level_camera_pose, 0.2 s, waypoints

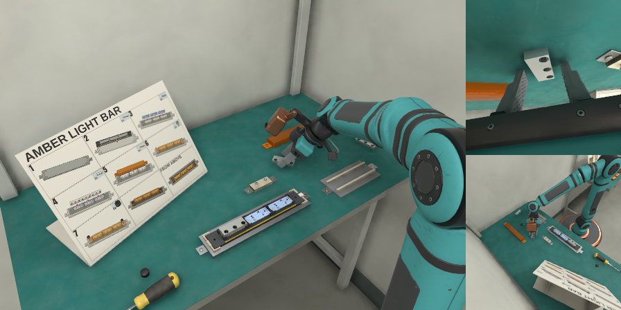R 154 714 870, -55 82 19, -33 0 -95, 48. Camera 732, 0 63 78, 100 1 0
R539678467445582519467500405048

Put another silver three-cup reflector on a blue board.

R539678467445582519467500406008
